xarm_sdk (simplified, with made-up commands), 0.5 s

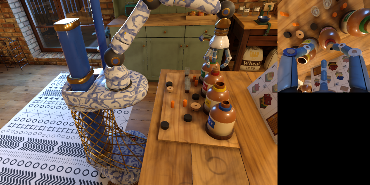R 595 35 218, -1 -2 -100, 87 49 -1, 57, tips 0 -37 146, 31 18 146, -31 19 146. Base. Camera 399 -843 657, -19 79 -58, 98 19 -8
arm.set_servo_cartesian([594.7, 34.5, 217.8, -179.3, 0.6, 119.1])
arm.set_gripper_position(341)
arm.move_thumb(0.0, -37.3, 146.1)
arm.move_index(31.1, 17.7, 146.3)
arm.move_middle(-31.4, 18.5, 146.2)
base.move(0.0, 0.0, 0.0)

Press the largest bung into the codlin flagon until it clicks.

arm.set_servo_cartesian([532.5, -58.6, 190.7, -179.8, 0.1, 110.4])
arm.set_gripper_position(351)
arm.move_thumb(0.0, -37.3, 146.2)
arm.move_index(32.7, 18.9, 147.1)
arm.move_middle(-32.5, 18.9, 146.3)
base.move(0.2, 0.0, 0.0)
